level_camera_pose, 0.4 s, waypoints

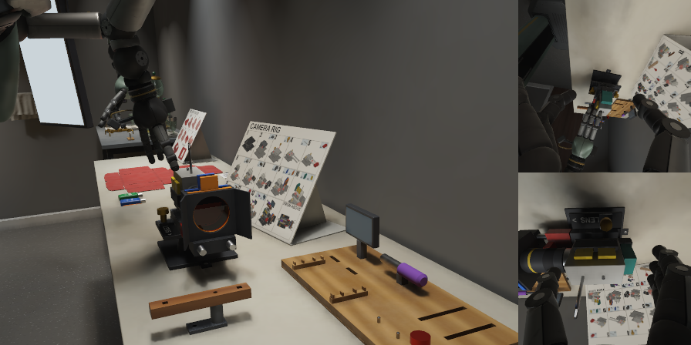R -227 193 1090, 22 97 10, -40 -1 92, 126, tips 0 -73 145, 23 72 147, 0 71 147, -23 71 147. L -357 128 1379, 24 88 -42, 86 0 51, 80, tips 0 50 144, 23 -103 129, 0 -48 146, -23 -102 129. Base. Camera 406, -1 21 98, 100 5 0
R443548523522597510460499592126t500500500i500500500m500500500r500500500 L411532595524588458586500551080t500500500i500500500m500500500r500500500 B500500500

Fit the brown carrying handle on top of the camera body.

R454541505517598508418510556098t500514500i500483500m500483500r500483500 L411532594524588459586500551080
